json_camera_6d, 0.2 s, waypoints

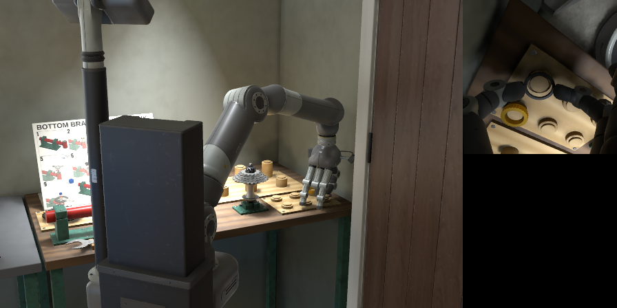R 315 135 1985, 1 96 27, -57 22 -79, 36, tips 0 -32 158, 30 102 173, 0 28 160, -30 103 172. Base. Camera 683, -1 -96 -26
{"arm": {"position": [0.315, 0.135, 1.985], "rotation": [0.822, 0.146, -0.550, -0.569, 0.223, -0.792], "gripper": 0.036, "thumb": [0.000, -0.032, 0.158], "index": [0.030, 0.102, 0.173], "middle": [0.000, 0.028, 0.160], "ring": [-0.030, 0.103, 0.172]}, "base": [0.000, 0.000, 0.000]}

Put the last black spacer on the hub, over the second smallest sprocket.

{"arm": {"position": [0.304, 0.117, 1.977], "rotation": [0.851, 0.134, -0.508, -0.525, 0.230, -0.819], "gripper": 0.022, "thumb": [0.000, -0.025, 0.155], "index": [0.030, 0.095, 0.177], "middle": [0.000, 0.018, 0.156], "ring": [-0.030, 0.096, 0.175]}, "base": [0.000, 0.000, 0.000]}
